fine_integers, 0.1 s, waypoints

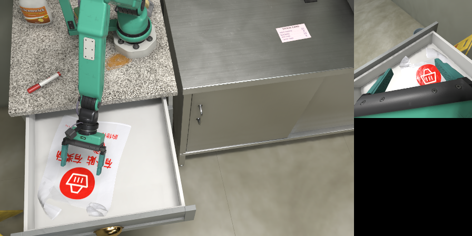R 526 -233 189, 67 -30 -68, -40 -92 1, 109. Camera 1026 -29 1374, -47 10 -88, 16 99 2
52594,-23251,18897,26755,-5508,11697,10948

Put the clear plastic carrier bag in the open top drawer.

51564,-22664,24375,26817,-5520,11564,11000
